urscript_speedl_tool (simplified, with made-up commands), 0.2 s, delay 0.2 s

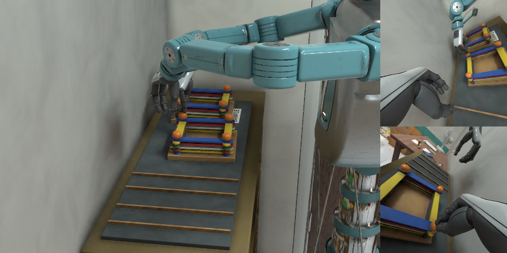R -30 726 1759, -1 100 0, -48 0 -88, 0, tips 14 39 125, 24 46 124, 6 49 124. L -68 614 1479, 1 100 0, 54 0 -84, 36, tips 15 -21 124, 24 -72 126, 6 -72 125. Base. Camera 834, 0 41 91, 100 1 0

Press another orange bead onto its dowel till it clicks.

right: speedl(in_tool([0.001, -0.001, -0.006, 0.00, 0.00, 0.00]), a=5)
right: rq_move(255)
right: set_thumb([0.000, -0.005, 0.004])
right: set_index([0.000, 0.018, 0.007])
right: set_middle([0.000, 0.000, 0.000])
left: speedl(in_tool([0.000, 0.000, 0.000, 0.00, 0.00, 0.00]), a=5)
left: rq_move(160)
left: set_thumb([0.000, 0.000, 0.000])
left: set_index([0.000, 0.000, 0.000])
left: set_middle([0.000, 0.000, 0.000])
set_base([0.000, 0.000, 0.00])
